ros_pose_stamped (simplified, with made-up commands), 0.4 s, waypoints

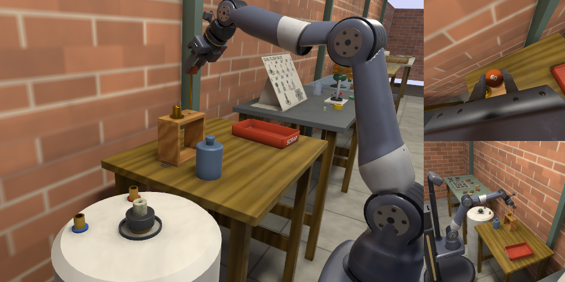R 695 -98 276, 69 -12 -72, -16 -99 1, 36. Base. Camera 76 725 402, 51 -79 -34, -83 -55 5
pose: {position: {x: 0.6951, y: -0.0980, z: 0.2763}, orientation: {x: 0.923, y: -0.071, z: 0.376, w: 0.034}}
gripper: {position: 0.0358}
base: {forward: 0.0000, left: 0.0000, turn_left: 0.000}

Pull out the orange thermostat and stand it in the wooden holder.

pose: {position: {x: 0.6976, y: -0.0947, z: 0.1986}, orientation: {x: 0.924, y: -0.067, z: 0.376, w: 0.033}}
gripper: {position: 0.0008}
base: {forward: 0.0000, left: 0.0001, turn_left: 0.000}
